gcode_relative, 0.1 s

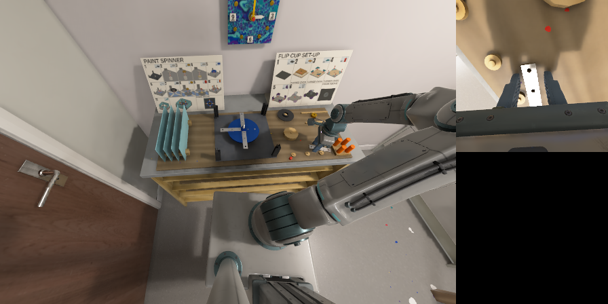R 425 -261 23, 0 0 -100, 97 -25 0, 35. Base. Camera -9 153 660, 51 3 -86, 5 -100 0

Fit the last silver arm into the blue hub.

G91 G1 X0.0 Y0.0 Z0.0 A0.0 B0.0 C0.0 S12.2
